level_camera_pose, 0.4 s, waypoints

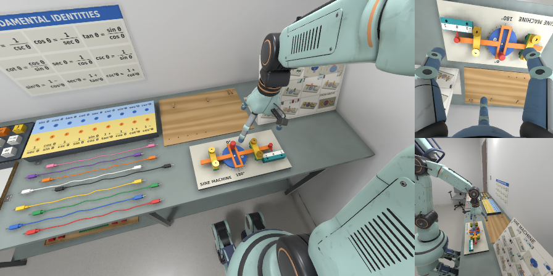R 162 451 354, 0 100 0, -99 0 17, 142, tips 0 -82 146, 71 41 147, -71 41 147. Base. Camera 635, 0 84 55, 100 0 0
R540613338500600500401500517142t500500500i500500500m500500500 B500500500

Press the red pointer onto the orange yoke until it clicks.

done
